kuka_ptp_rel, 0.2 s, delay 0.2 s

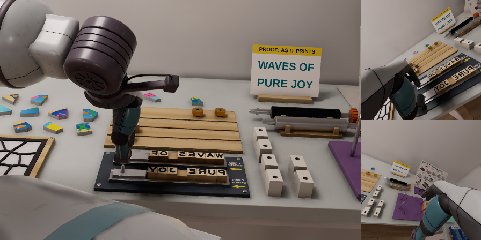R joints 128 63 -62 101 -105 89 -146, 774 -385 313, 0 0 -100, 100 0 0, 119, tips 21 -14 152, 30 130 154, 6 130 155. L joints 128 39 -93 124 55 -99 105, 684 76 64, 0 0 -100, -93 -38 0, 12, tips 24 -35 133, 26 -82 135, 9 -55 91. Torso joints 282. Camera 26 -273 502, 84 32 -45, 37 -93 5

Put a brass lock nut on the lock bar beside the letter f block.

L: GRIP(18.5)
L: SET_thumb({thumb_x 0.4, thumb_y 5.2, thumb_z 7.4})
L: SET_index({index_x -0.5, index_y -7.4, index_z 9.0})
L: SET_middle({middle_x -0.5, middle_y -0.9, middle_z 9.2})
